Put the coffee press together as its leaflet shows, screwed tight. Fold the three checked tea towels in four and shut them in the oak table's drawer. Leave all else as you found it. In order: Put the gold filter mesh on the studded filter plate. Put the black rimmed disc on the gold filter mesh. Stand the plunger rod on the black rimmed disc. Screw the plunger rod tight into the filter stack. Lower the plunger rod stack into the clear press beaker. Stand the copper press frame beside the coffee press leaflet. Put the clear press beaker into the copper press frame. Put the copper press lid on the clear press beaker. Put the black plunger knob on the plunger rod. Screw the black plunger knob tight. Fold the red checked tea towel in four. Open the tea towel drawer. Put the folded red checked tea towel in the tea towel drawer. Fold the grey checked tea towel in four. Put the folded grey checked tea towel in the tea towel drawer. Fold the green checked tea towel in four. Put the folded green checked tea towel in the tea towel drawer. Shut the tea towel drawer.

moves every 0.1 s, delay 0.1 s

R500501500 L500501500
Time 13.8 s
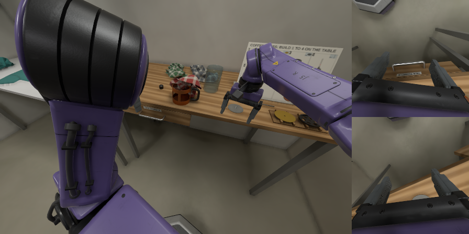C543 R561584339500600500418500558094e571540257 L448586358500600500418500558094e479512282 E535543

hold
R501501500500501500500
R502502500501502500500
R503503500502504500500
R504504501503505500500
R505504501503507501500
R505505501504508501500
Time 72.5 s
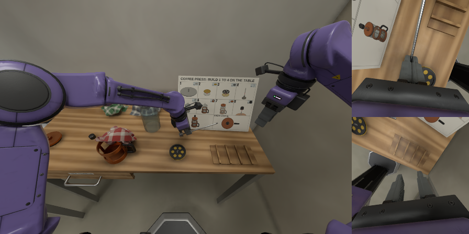C545 R573574316500600500582500557033e625557262 L516619339538592508512504401004e438529288 E500545

L492491488503493483500
L492491489503493484500
L492491488503492484500
L492491488503492483500
L492490488503493483500
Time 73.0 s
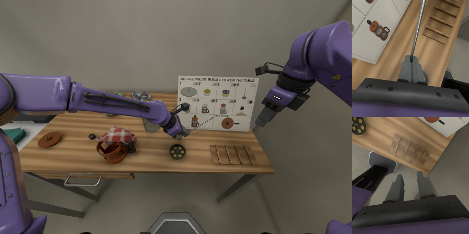C545 R573574316500600500582500557033e625557262 L513615334558579518524504403004e423527284 E500545

L491491489503493483500
L491491489503493483500
L491492489503493483500
L493495491504493484500
L495500494506494485500
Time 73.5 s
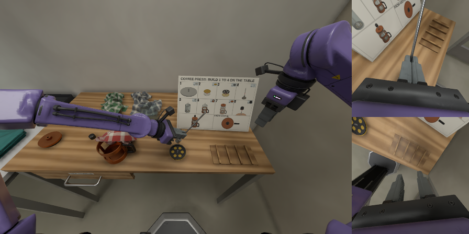C545 R573574316500600500582500557033e625557262 L509611329574561529536501407004e407531280 E500545

L496503496508494485500e477527506
L497505496508494485500
L496504496508494485500
L496504496508494485500
L495504496508494485500
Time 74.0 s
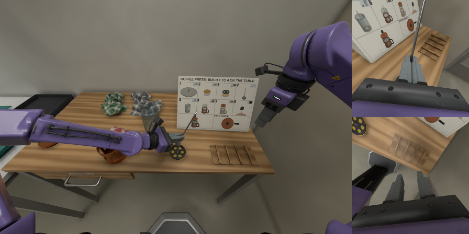C545 R573575316500600500582500557033e625558262 L507611327582540541544501410004e396542282 E500545

L495504496508494484500
L495504496508494484500
L495504496508494485500
L495503495508494485500
L495503495508494486500
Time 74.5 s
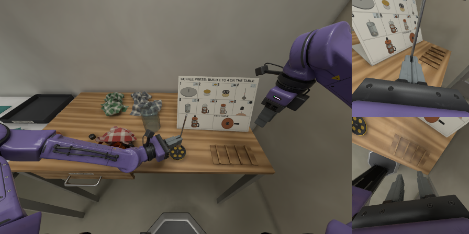C545 R573575316500600500582500557033e625558262 L505613325584515552553501415004e389561285 E500545

L496503496506496490500
hold
L499501499501500498500
hold
hold
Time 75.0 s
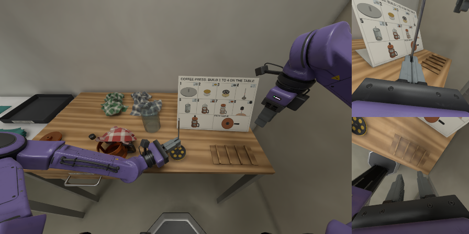C545 R573575316500600500582500557033e625558262 L504613324582500557557500418004e387571285 E500545

hold
R480500501e493490508
R461499503e485483518
R445498504 L500501500
R441498505
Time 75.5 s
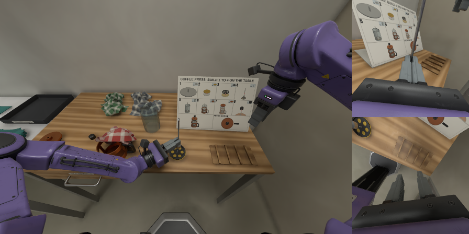C545 R565574317500600500582500557033e623555265 L504613324582500557557500418004e386571285 E500545

R441498505
R442499505
R442498504
R441498504e462487530
R440498504e460488529
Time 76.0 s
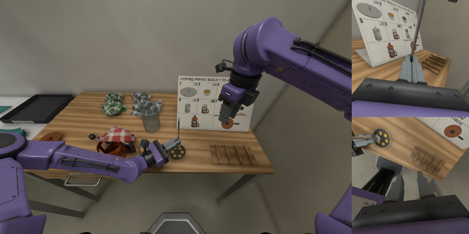C545 R541573319500600500582500557033e610546278 L504613324582500557557500418004e387571285 E500545

R441499505e457490528
R441499505e455489524
R443499504e454491521
R450500504e459493517
R459502503e466497514
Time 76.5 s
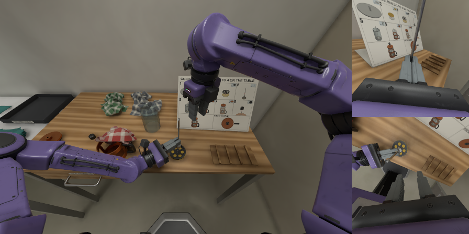C545 R516572321501600500582500557033e592541289 L504613324582500557557500418004e387571285 E500545

R466504504
R470505503
R479503502
R489502501
hold
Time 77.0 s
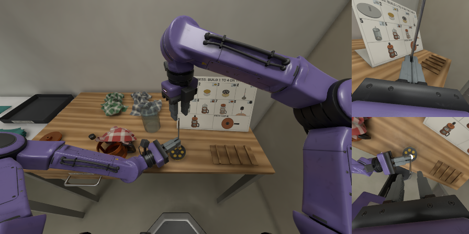C545 R503573323500600500582500557033e579540294 L504613324582500557557500418004e387571285 E500545

hold
hold
hold
R500508500500500500486
R501516500
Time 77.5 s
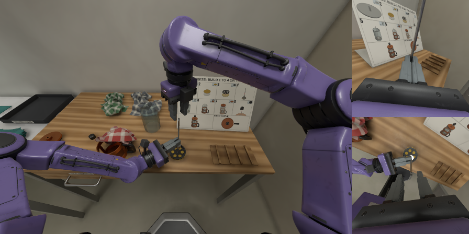C545 R502573323500600500582500557033e578540294 L504613324582500557557500418004e387571285 E500545

R502522500
R502523501
R501521500
R500520500
R500519500
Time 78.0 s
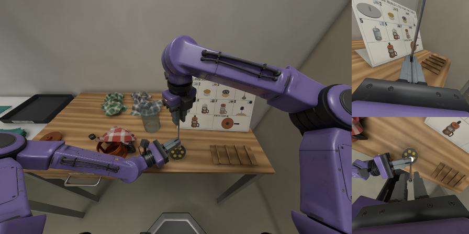C545 R503582323500600500582500557019e580544296 L504613324582500557557500418004e387571285 E500545

R501518500
R501513500e502510504
hold
hold
R499501499500500500481
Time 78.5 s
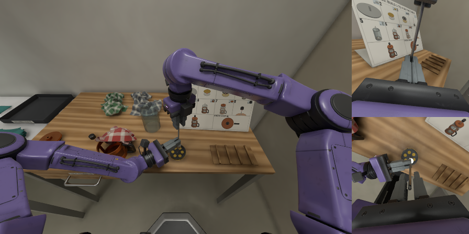C545 R503587323500600500582500557019e581548297 L504613324582500557557500418004e387571285 E500545

hold
hold
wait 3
L500501500500500500540
L500501500500500500540
L500501500500500500540
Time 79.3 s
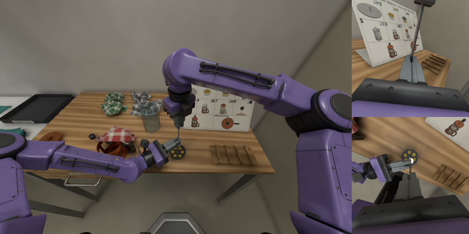C545 R503587323500600500582500557005e581548297 L504613324582500557557500418016e387571285 E500545

L501501500500500500522
hold
hold
L500505500498500502500
L500512500495500506500
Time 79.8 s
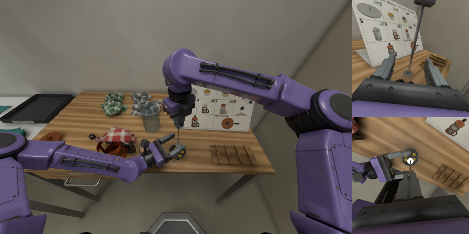C545 R503587323500600500582500557005e581548297 L504613324582500557557500418067e387571285 E500545

L500518500493500510500
L500522500492500512500
L500523500491500513500
L500523500491500513500
L500522500491500513500
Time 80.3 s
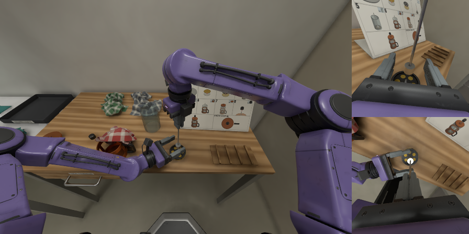C545 R503587323500600500582500557005e581548297 L504620324581515556557499418067e389566287 E500545

L499522500492500513500
L499522500491500513500
L499523499491500513500
L499519499493500511500e521476507
L500512500496500507500e516484505
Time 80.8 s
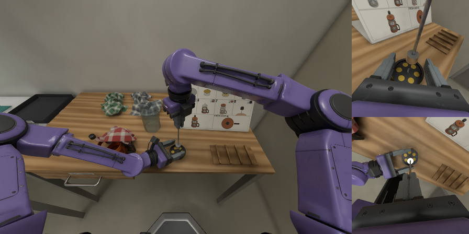C545 R503587323500600500582500557005e581548297 L504629324576538553557500418067e396557290 E500545

hold
hold
hold
R500504500
R500508500
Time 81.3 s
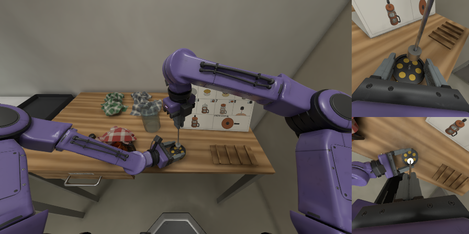C545 R503587323500600500582500557005e581548297 L504632324574544551557500418067e400553291 E500545

R500511500
R499512500
R499512499
R499512499
R499512499
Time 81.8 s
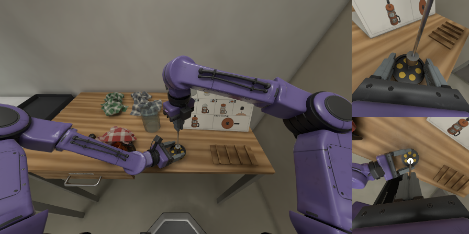C545 R502591323500600500582500557005e582550298 L504632324574544551557500418067e400553291 E500545

R500511500
R500508500
hold
hold
hold
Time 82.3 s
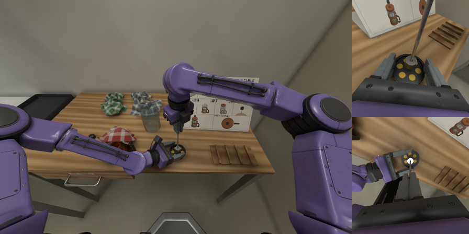C545 R502595323500600500582500557005e582552299 L504632324574544551557500418067e400553291 E500545

R500502499
hold
R500503500
R500503500
R500503500
R500503500
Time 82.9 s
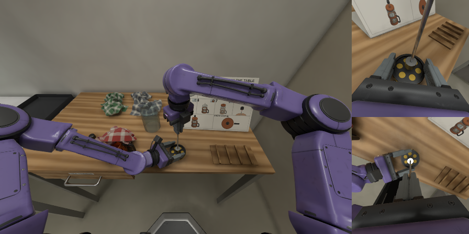C545 R502595323500600500582500557005e582552299 L504632324574544551557500418067e400553291 E500545

R500503500
R500503500
R500503499
R500503499
hold
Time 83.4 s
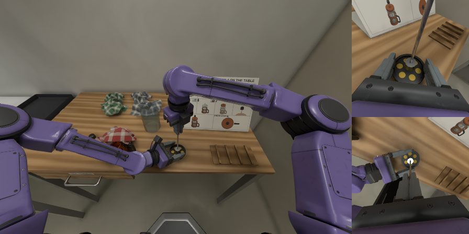C545 R502596323500600500582500557005e582553299 L504632324574544551557500418067e400553291 E500545

hold
R500501500
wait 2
R500501500
L500502499
R500502500
R500502500 L500503500
R500503500 L500503500
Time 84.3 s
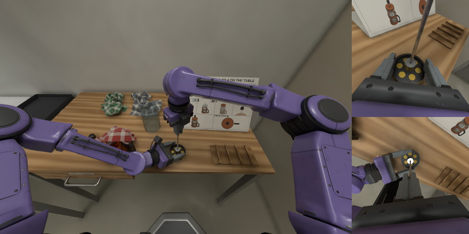C545 R502597323500600500582500557005e582553299 L504632324574544551557500418067e400553291 E500545

L500503500
R500502500
R500502500 L500502500
L500502500
hold
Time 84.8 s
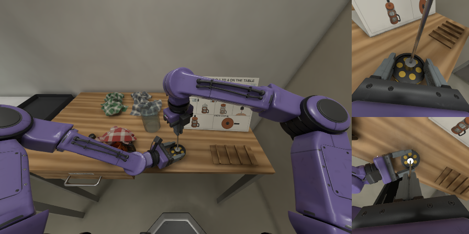C545 R502598323500600500582500557005e582553299 L504633324574544551557500418067e400553291 E500545

hold
hold
R500501500 L500502500
R500502500
L500503500
R500503500
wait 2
R500503500500516500500e500497499
R500503500500531500500
R500503500500544500500 L500503500
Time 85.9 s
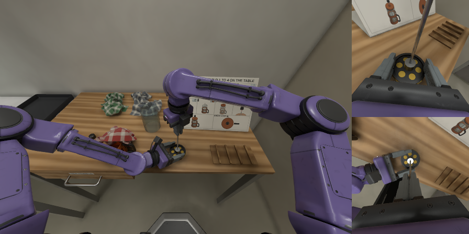C545 R502598323500600500584500554005e582553299 L504633324574543551557500418067e400554292 E500545

R500503500500546500500
R500503500500547500500e498481492
R500503501499547500500
R501503501499547500500
R501503500499547500500e496482491
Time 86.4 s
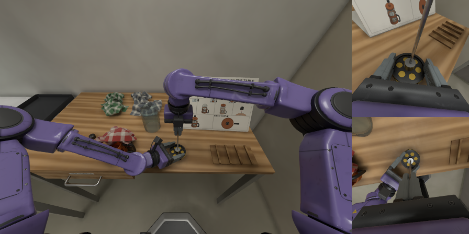C545 R502598323500600500600500491005e582545296 L504633324574543551557500418067e400554292 E500545

R500503500500547499500
R500503500500547499500
R501503500500547499500e494481490
R501503500500548500500
R501503500500547500500
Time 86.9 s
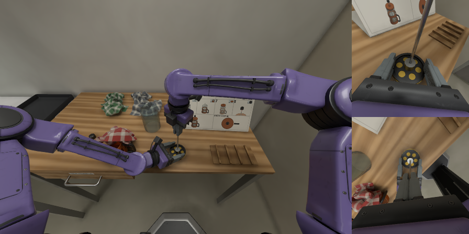C545 R502598323500600500571500429005e580537292 L504633324574543551557500418067e400554292 E500545

R501503501499547499500
R501503500499547499500e490483488
R501503500499547499500
R501503500500547499500
R501503500500547499500
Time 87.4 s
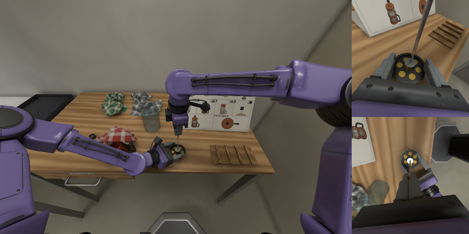C545 R502598323499600500508500400005e577529287 L504633324574543551557500418067e400554292 E500545

R501503500500547499500e487483486
R501503500499547499500
R501503500499547499500
R501503500499547500500
R501503499500547499500e483486484
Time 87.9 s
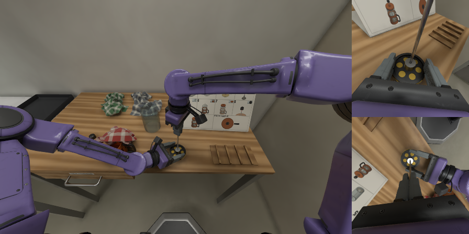C545 R502598323499600500442500418005e571522280 L504633324574543551557500418067e400554292 E500545

R501503499500547499500
R501503500500547499500
R501503500499547500500
R500503500499547500500
R500503500500547500500
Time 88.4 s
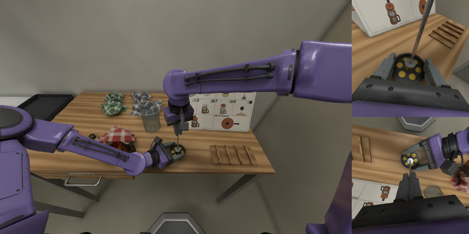C545 R502598323500600500403500475005e564516273 L504633324574543551557500418067e400554292 E500545

R500503499500547500500e480492484
R500502500500544500500
R500502500500531500500
hold
hold
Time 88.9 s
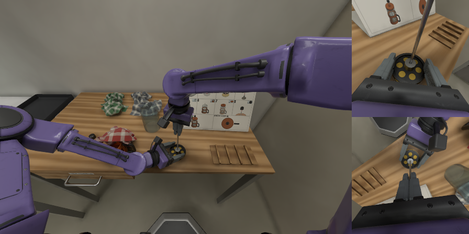C545 R502598323500600500408500539005e556512266 L504633324574543551557500418067e400554292 E500545

hold
R500502500500520500500
R500502500500539500500e483496488
R500502500500555499500e486497490
R500502500500558499500e494499496
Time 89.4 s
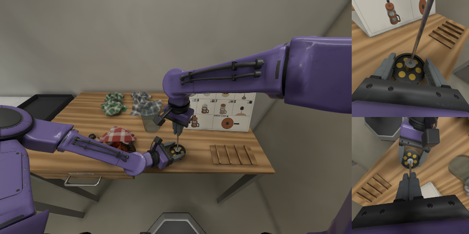C545 R502598323499600500419500558005e553512264 L504633324574543551557500418067e400554292 E500545

R500502500500558499500e498500498
R501502500500555500500
R501502500500539499500
R500502500500520499512
hold
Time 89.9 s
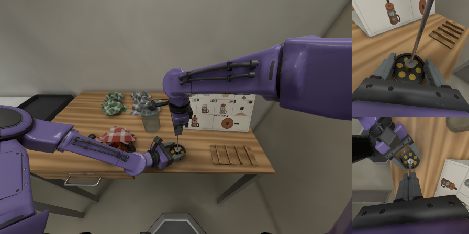C545 R502598323499600500487500599005e549511261 L504633324574543551557500418067e400554292 E500545

hold
hold
R500501500500496500500
R500501500500478500500e513501509
R500501500500456500500
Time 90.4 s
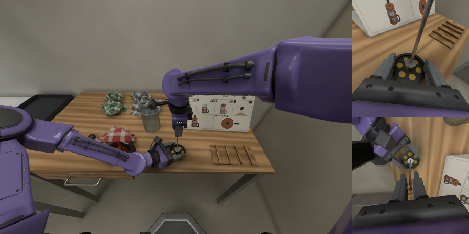C545 R502599323500600500491500600017e548511261 L504633324574543551557500418067e400554292 E500545

R501501501500440500500
R501501501500434500500e531509523
R500501500500433500500
R499501500500433500500
R499501500500433500500e528516525
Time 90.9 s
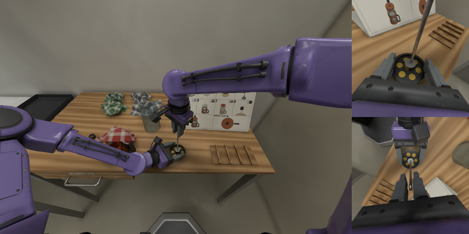C545 R502598323500600500422500563017e559514269 L504633324574543551557500418067e400554292 E500545

R500501501500434500500
R501502501500434500500
R501502501500434500500e524522524
R500502500500433500500
R499501500500433500500
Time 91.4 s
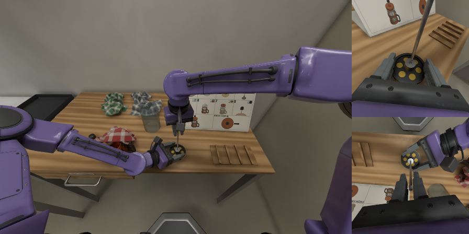C545 R502599323500600500405500468017e570521279 L504633324574543551557500418067e400554292 E500545

R500501500500433500500e517526521
R500501500500434500500
R500501500500434500500
R500502500500434500500e511527519
R500502500500433500500
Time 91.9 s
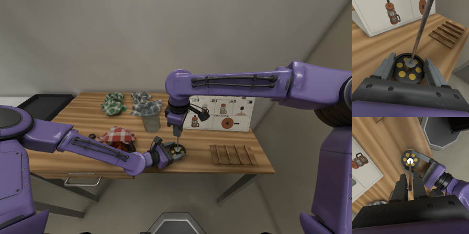C545 R502598323500600500466500406017e578532288 L504633324574543551557500418067e400554292 E500545

R500502500500433500500e509530518
R500501501500433500500
R500501500500433500500e504529515
R500501501500433500500
R500502500500433500500e502529513
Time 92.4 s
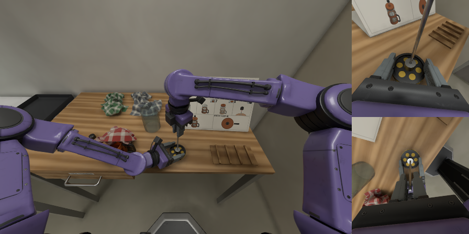C545 R502599323500600500569500428017e582544295 L504633324574543551557500418067e400554292 E500545

R500501500500434500500
R500501500500434500500e500530511
R500501500500434500500
R500502500500433500500e497531510
R500502501500433500500
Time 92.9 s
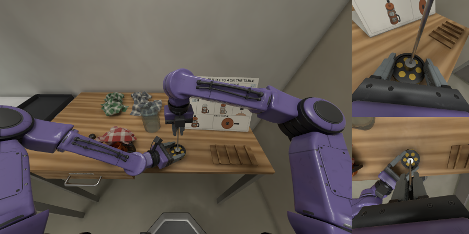C545 R502598323500600500598500519017e582556300 L504633324574543551557500418067e400554292 E500545

R500502500500433500500e495530508
R500501500500433500500
R500501500500437500500
R500501501500456500500e494519504
R500502501500477500500
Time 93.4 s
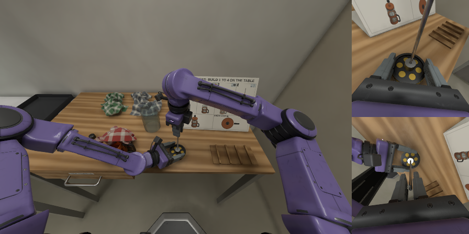C545 R502598323500600500537500593017e580568304 L504633324574543551557500418067e400554292 E500545

hold
hold
hold
R500501500500501500483
hold
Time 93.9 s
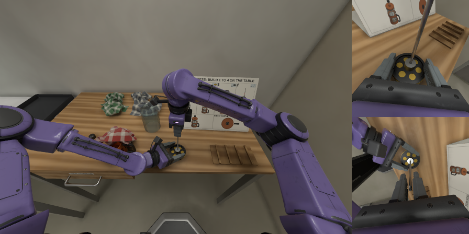C545 R502599323500600500517500598017e579572304 L504633324574543551557500418067e400554292 E500545

hold
hold
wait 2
R500502500500503500500
R500502500500518500500
R500502500500536500500
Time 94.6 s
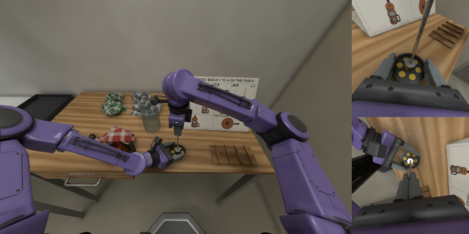C545 R502599323500600500520500598005e579571304 L504633324574543551557500418067e400554292 E500545

R500502500500550500500e505479496
R500502500500555500500
R500502500500556500500
R500502500499556499500e503477494
R500502500499556499500
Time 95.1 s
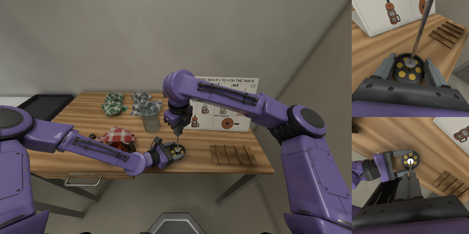C545 R502599323500600500581500559005e582563302 L504633324574543551557500418067e400554292 E500545

R500502500499555500500
R501502500500555500500e501476492
R501502500500555500500
R500502500499556500500e499478492
R500502500499556500500
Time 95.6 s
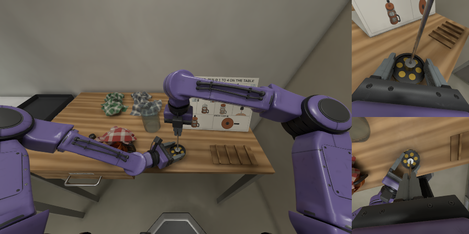C545 R502599323500600500598500480005e582553299 L504633324574543551557500418067e400554292 E500545

R500502500499556500500
R500502500500555500500e496477489
R500501500500555499500
R500501500500555499500e494479489
R500501501500556499500
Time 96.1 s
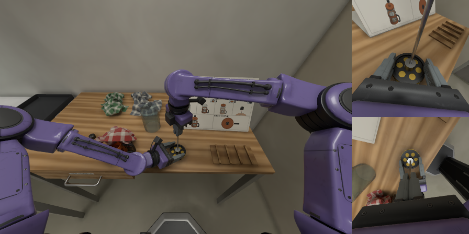C545 R502599323499600500551500414005e581542295 L504633324574543551557500418067e400554292 E500545

R501501500500556500500
R501501500500556500500e492477486
R501501500500555499500
R500501500499555499500
R500501500499556499500e487479485
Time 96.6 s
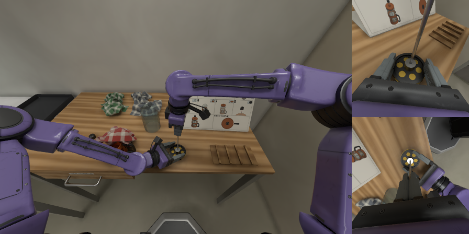C545 R502599323499600500470500405005e579533289 L504633324574543551557500418067e400554292 E500545

R500501500500556500500
R500501500500556500500
R500501500500555500500e484481483
R500501500499555500500
R500501500499555500500
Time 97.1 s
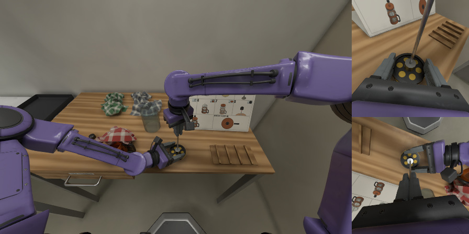C545 R502599323500600501409500458005e572523281 L504633324574543551557500418067e400554292 E500545

R500501500499556500500e480483481
R500501500500556500500
R500501500500556500500
R500501500500555500500e477487480
R500501500500555499500
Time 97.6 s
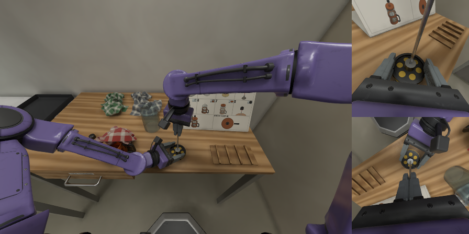C545 R502599323500600500408500540005e564516273 L504633324574543551557500418067e400554292 E500545

R500501500500555499500
R500501500500556499500e475492480
R500501500501556499500
R500501500501553499500
R501501501500537499500
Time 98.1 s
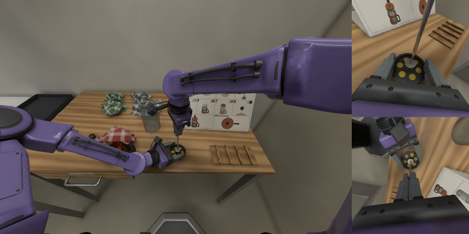C545 R502599323499600500468500595005e553512265 L504633324574543551557500418067e400554292 E500545

hold
R501501501500505499500
hold
hold
R500501500500500499512
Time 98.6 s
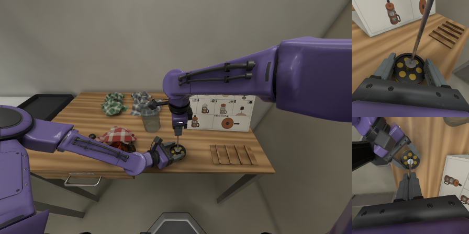C545 R502599323499600500492500600005e549511261 L504633324574543552557500418067e400554292 E500545

hold
hold
hold
R500501500500496500500
R500501500500477500500
